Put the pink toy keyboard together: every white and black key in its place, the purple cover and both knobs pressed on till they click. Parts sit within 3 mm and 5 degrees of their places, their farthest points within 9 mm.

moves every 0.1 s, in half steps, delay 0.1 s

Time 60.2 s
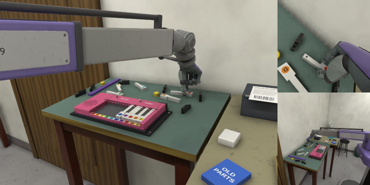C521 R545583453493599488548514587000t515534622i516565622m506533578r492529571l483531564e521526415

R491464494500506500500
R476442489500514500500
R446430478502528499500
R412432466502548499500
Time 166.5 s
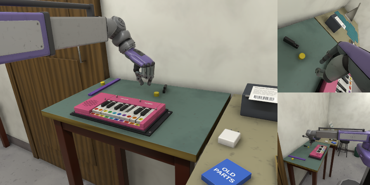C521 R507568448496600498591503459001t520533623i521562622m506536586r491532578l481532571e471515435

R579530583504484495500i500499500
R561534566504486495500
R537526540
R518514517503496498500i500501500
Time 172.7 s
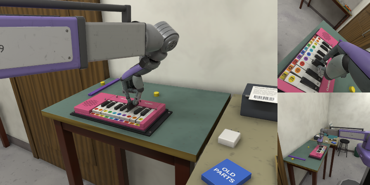C521 R494571412500600497416502554000t519541622i519562622m507536587r491532578l482532570e501518385

hold
R499500498
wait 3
R493502504498502504500
R488506510496504505500
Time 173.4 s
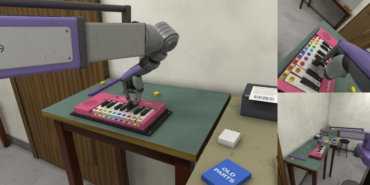C521 R494571412500600496416502554000t519541622i519562622m507536587r491532578l482532570e501518385

R489508509496502505500
R495506503
R500506500500500500500
R499504498
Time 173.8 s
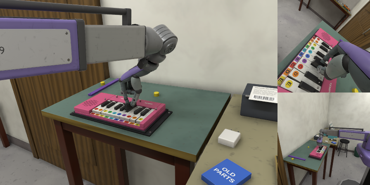C521 R492573414497600494416501555000t519541622i519562622m507536587r491532578l482532570e501520388

R499504498
hold
hold
hold
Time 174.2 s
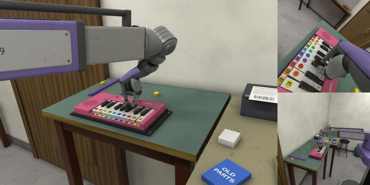C521 R492574414498600494417501555000t519541622i519562622m507536587r491532578l482532570e500520388

Rt502493500i500503500
Rt503493500i499503500
Rt504492500
R500500500t501492500i500504500
Rt498497500i502501500
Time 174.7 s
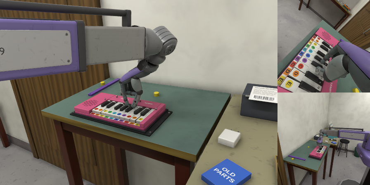C521 R492574414498600494417501555001t522535622i518565622m507536587r491532578l482532570e500520388

Rt496500500i501497500
Ri502497500
Ri501497500
Ri501497500
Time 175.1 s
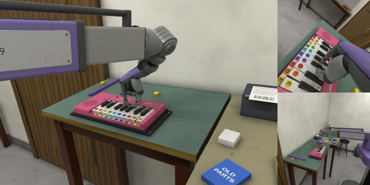C521 R492574414498600494417501555003t519532622i520564622m507536587r491532578l482532570e500521388

Rt500501500
Ri500499500
Ri500502500
hold
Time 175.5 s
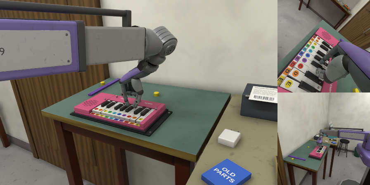C521 R492574414498600494417501555001t519533622i521561622m507536587r491532578l482532570e500521388

R498492504
R493484512502500499500i500499500
R483474537505498497500i500498500
R467468571510498494500
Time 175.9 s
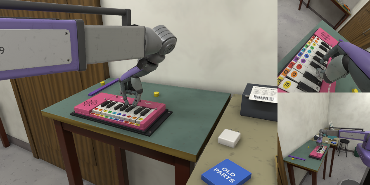C521 R492573415498600495417501555001t519533622i521563622m507536587r491532578l482532570e500520389

R455472600514498491500i500500501
R446484617515496490500i500502500
R444496624518496491500i500503501
R440498626518496491500i500503500
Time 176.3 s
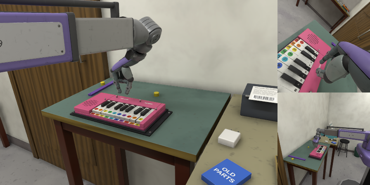C521 R484568434503600502415502553001t519533622i521562623m507536587r491532578l482532570e491515402

R441498627518498491500i500503500
R441498627520498490500i500503500
R442504625520496490500
R441514627520496490500i501500500
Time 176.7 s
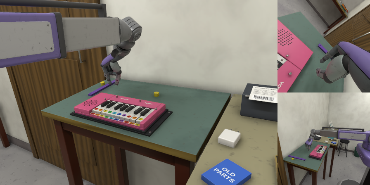C521 R472568460510599513414501552003t519533622i521566623m507536587r491532578l482532570e480515420

R444526621518496491500i500499500
R449540613519496493500i500498500
R460540587516498495500
R473530555510500496500
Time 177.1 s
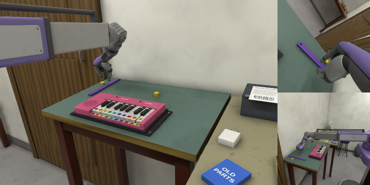C521 R461573485515596525413501549003t519533622i521566623m507536587r491532578l482532570e469521439

R487516525505500497500i500501500
R497506507
hold
Ri500499500
